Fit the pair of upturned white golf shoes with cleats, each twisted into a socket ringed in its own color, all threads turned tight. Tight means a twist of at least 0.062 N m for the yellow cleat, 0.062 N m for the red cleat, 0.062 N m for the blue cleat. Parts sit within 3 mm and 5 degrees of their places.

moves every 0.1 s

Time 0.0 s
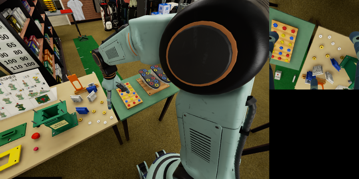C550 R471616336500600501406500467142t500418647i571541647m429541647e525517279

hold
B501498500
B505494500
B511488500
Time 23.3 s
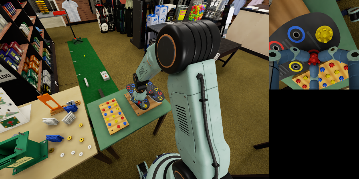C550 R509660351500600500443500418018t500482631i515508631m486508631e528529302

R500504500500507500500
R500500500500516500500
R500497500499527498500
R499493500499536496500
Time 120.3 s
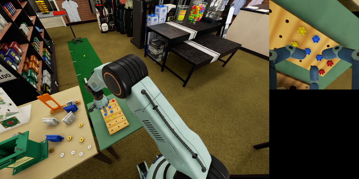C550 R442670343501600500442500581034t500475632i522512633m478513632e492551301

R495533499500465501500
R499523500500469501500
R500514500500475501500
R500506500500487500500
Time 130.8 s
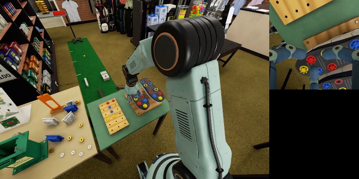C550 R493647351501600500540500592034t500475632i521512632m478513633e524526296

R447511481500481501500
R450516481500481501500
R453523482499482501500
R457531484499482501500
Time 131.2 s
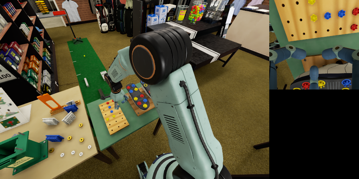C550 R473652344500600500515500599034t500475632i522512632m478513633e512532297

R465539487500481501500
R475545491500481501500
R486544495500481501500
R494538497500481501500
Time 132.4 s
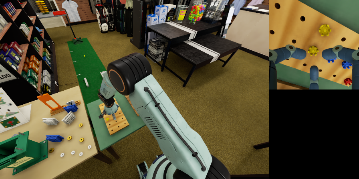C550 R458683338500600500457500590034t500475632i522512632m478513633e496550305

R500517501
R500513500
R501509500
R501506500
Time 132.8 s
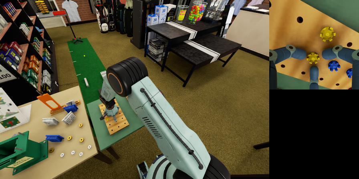C550 R458689339500600500457500590034t500475632i522512632m478513633e494555306

R500503500
hold
hold
Rt500505500i496498500m504498500
hold
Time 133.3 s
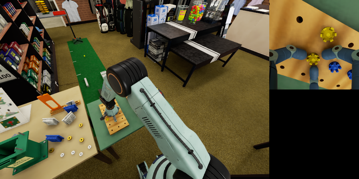C550 R458689339500600500457500590030t500478632i520512632m480512632e494555307

R500501500
Rt500503500i496498500m504498500
Ri496498501
Rt500503501m504498501
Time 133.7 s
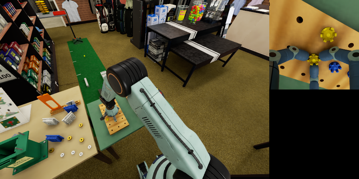C550 R458689339500600500457500590022t500481632i516509632m484510632e494555307

Rt500498500i501500500m504498500
Rt500501499i498499499m502499499
Rt500504497i493496496m506497496
Rt500508495i489494493m508495493
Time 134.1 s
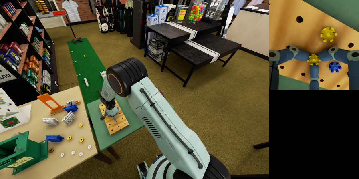C550 R458689339500600500457500590019t500481632i515508632m485509632e494555307

R500499500m509495494
R500495500
R500488500500495500500t500506497m508495495
R501479500500488500500
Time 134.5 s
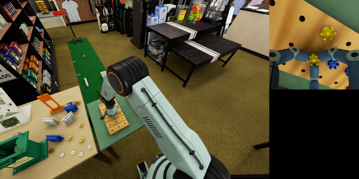C550 R458686338500600500452500588018t500482631i515508632m486509631e495553306

R503469502500484500500
R506460504499483500500
R515455508499483500500
R526453515500482500500
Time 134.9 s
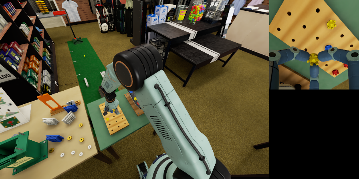C550 R463668341499600500431499572018t500482631i515508632m486509631e502542302

R536457520500482500500
R544466525499483500500
R550475528499482499500
R553482529500482499500
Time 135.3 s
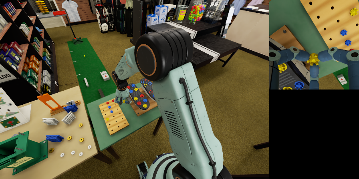C550 R483654352500600500414500551018t500482631i515508632m486509631e516532300

R554487530500482500500
R554491530500482500500
R555494531500482499500
R556497531501482499500
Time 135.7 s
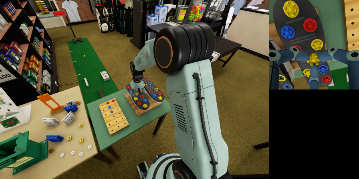C550 R507650365500600500404500526018t500482631i515508632m486509631e527531304

R557499531501482500500
R556500531500482500500
R553502529500482499500
R550505527501482499500
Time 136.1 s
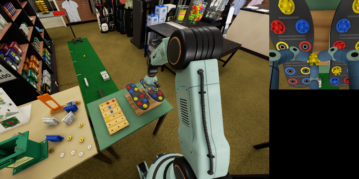C550 R528650377499600499400499503018t500482631i515508632m486509631e538534311

R542505523501483500500
R534505519501482500500
R524505514501482499500
R515504509500482499500
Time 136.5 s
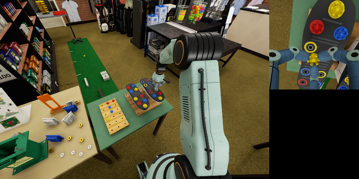C550 R545653386500600500404500473018t500482631i515508632m486509631e544539316

R508503504500487500500m507494495
R503501501501494500500
hold
R499500500
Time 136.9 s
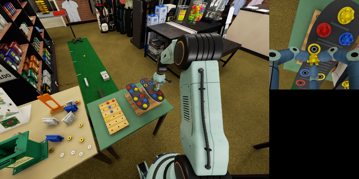C550 R546653387500600500407500464018t500482631i514508631m485508631e545540317

hold
R500504500t500508495i489494492m510493493
R500512499
R500516499i488493492
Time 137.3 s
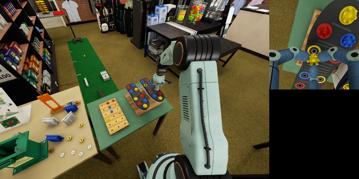C550 R546657387500600500407500464018t500482631i514508631m485508631e545541318

R500514499
R500510500
R499508500
R499506500500504500500
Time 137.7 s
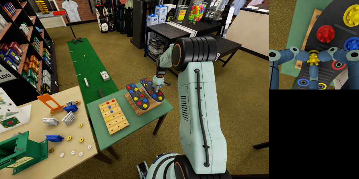C550 R546661386500600500406500465018t500482631i515508632m485508631e545543320

R500503500500511500500
R500499500499521499500
R500495501497532498500
R500493501497541497500
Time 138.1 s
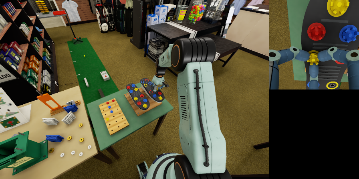C550 R546661386501600497400501502018t500482632i515508632m485508632e545544320

R500494501497548496500
R499495501498553496500
R500495501500555496500
R500496500501556496500
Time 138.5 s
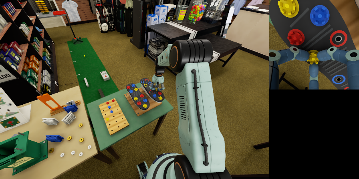C550 R546660386503600494432507573018t500482632i514507632m485508632e544546321

R500496500502555496500i488494490
R500497500502554496500
R500497500502554496500m511493491
R500497500502555496500
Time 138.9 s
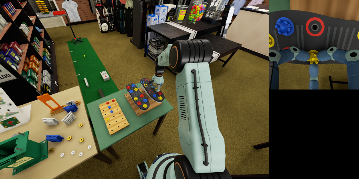C550 R546660387503600494508506600018t500482632i514507632m485508632e544546321

R499497500502556496500t500508495
R499497500502555497500
R499498500502554497500
R499499500501555496500
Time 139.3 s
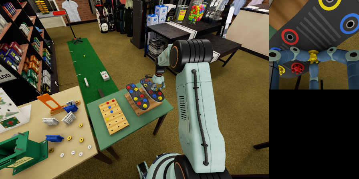C550 R546660387503600494579501562017t500482632i514507632m485508632e544546322

R499499500501555496500
R499499500502555496500
R499499500502554496500
R499499500501543497500i488495491m511490490
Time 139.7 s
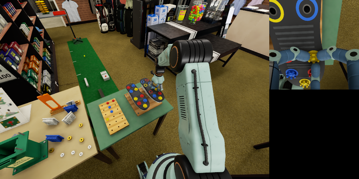C550 R546660387503600494599496486018t500483631i515505632m486512633e544546322

R499499500501521499500
Rt500506496i486499491m509486489
hold
hold
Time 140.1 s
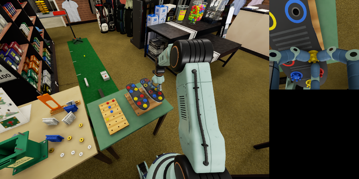C550 R546660387503600494597496476018t500483631i514506631m486511633e544546321

R498498499503500501500t500503498i493499496m506493495
R497494499506498503500t500500499i501499500m501501500
R492487498504488503500t500498500i503500500m499502500
R486480498502478501500t500494501i506501501m496503500
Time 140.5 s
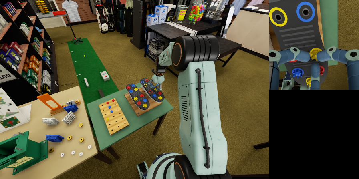C550 R544656387500600500599500487019t500482631i515506631m486512632e545542319

R474480497500473500500t500493501i508505501m493503500
R463480496500472500500t500494501i506505501m494501500
R451482494500472500500t500497501
R442486493499473501500i501503501
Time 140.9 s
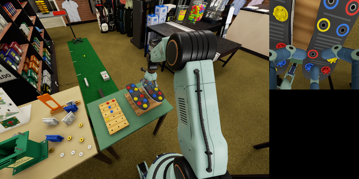C550 R526648385500600501596499528033t500475632i521511632m479513633e538537314

R437490493499473501500
R437494493500473500500i500501500
R439498493500473500500
R438501493500473501500
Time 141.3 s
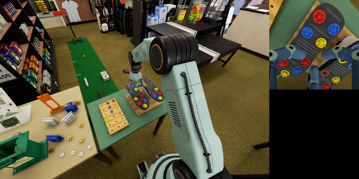C550 R499645381501600500576499565033t500475633i521512632m479513633e526538312

R438505493500474501500
R439509493500474501500
R440514493500473501500
R443520494500473501500
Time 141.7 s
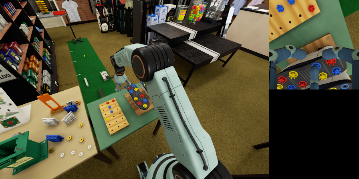C550 R472650378500600500544500590033t500475633i521512632m479513633e513546313

R446530494500473501500
R453539494500473501500
R467544496500473501500
R479546498500473501500
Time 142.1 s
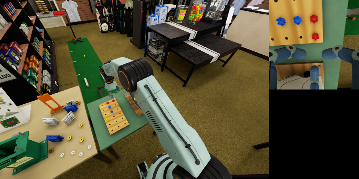C550 R454667376500600500504500600033t500475633i521512632m479513633e501561316

R489541499500473501500
R496534500500474501500
R499523500501475501500
R500515500501478500500
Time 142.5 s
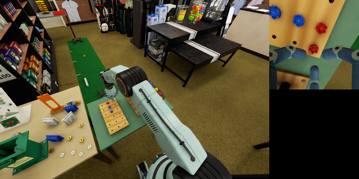C550 R452680376500600500466500594033t500475633i521512632m479513633e497572318

R500507500500487500500
hold
R501499500500499500500
hold
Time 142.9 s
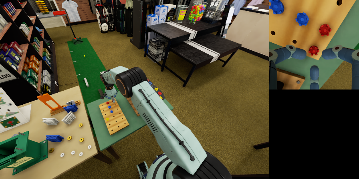C550 R452681376500600500459500591033t500475633i521512632m479513633e497573318

hold
R500508501
R500516502
R500518501
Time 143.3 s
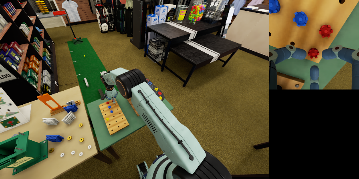C550 R452686376500600500458500591033t500475633i521512632m479513633e496575319

R500514500
R500509500
R500506500
R500503500
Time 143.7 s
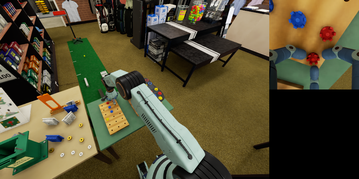C550 R452689377500600500459500591033t500475633i521512632m479513632e496579320

Rm499500500
hold
hold
Rt500505500i496498500m503497500
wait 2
Rt500503501i496498501m504498501
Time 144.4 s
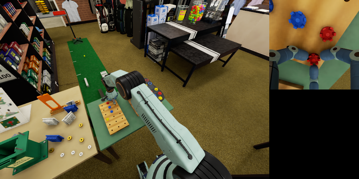C550 R452689377500600500459500591025t500480632i518510632m481510632e496579320

hold
Rt500498500i496498500m504498500
Ri500499500m504498500
Rt500501499i498499499m502499499
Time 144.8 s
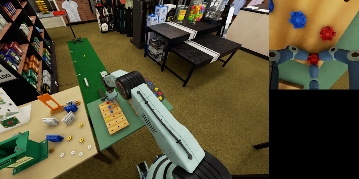C550 R452689377500600500459500591022t500479633i516509633m484509633e496579320

Rt500506497i494497496m506497496
Rt500509496i490495494m509495494
R500499500t500508496i489494493m510495493
R500495500
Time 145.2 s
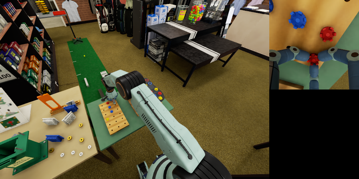C550 R452689376500600500459500591018t500482632i515508632m486508631e496579320

R500488500500497500500
R501479500500490500500
R503469500500486500500
R505460501500485500500
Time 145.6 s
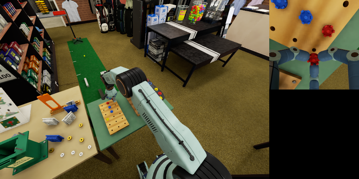C550 R453680376500600500448500585018t500482632i515508632m486508631e497572318

R512453501500484500500
R523448501500484500500
R535452501499484500500
R546460502499484500500
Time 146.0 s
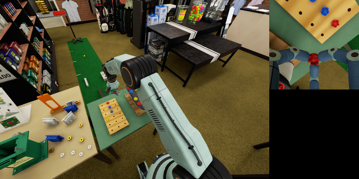C550 R462659377500600501429500570018t500482632i515508632m486508631e505555315

R553471503499485500500
R557479503500485500500
R560486502500484499500
R561491502500484499500
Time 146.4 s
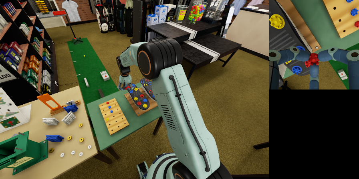C550 R487649378499600501414499551018t500482632i515508632m486508631e519541312

R562496503499485500500
R563499503499485500500
R560503502500484499500i489496493m509495494
R556505502500484499500
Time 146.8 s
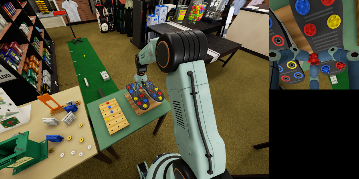C550 R514649379499600500405499530018t500482632i515508632m486508631e531536311

R548507502500484499500
R538508502500484500500
R527508501500485500500
R517507501500484499500
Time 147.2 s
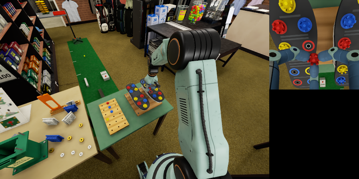C550 R530652379499600500400499509018t500482632i515509632m486508631e539536312

R509504501500488499500
R503502500500495500500
hold
hold
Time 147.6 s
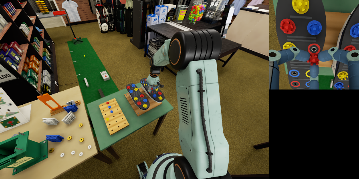C550 R533653379500600500400500495018t500482632i515509632m486508631e540536313

hold
R500508500t500508495i487495492m511494493
R500515499i487494492m512494493
R500515499m512494492
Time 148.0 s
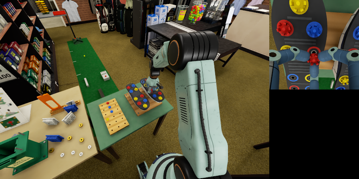C550 R533657379500600500400500495018t500482631i515509632m486509632e539538314

R500512500
R500510500i486494491
R500508500501501500500
R500504500501507500500
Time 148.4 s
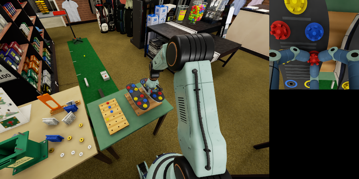C550 R533661379500600500400500497018t500482631i514509632m486509631e539540316

R500500500500516499500
R500497500498527498500
R499493500497536497500
R499493500497545497500
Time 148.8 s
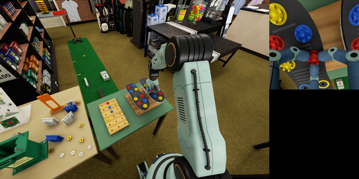C550 R533661379502600497409503541018t500482632i514509633m486509632e539540316

R499494500498551496500
R499494500499554496500
R499495500501554496500
R499495500502556496500
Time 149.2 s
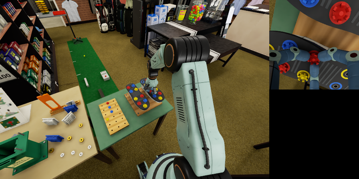C550 R533661379504600494467507594018t500482632i514509633m486509632e538542318

R499495500502555497500i487494489m512493491
R499495501502555497500t500508495
R499496501502555496500
R499496501503555496500
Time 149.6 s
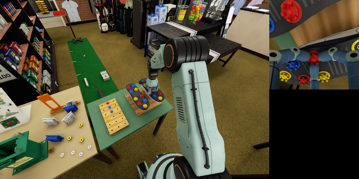C550 R533661379504600494548504588018t500483632i514509633m485509632e538542318

R499496501503554497500i486494489
R499496501502556497500m513493491
R499496501502556496500
R499496501502555496500
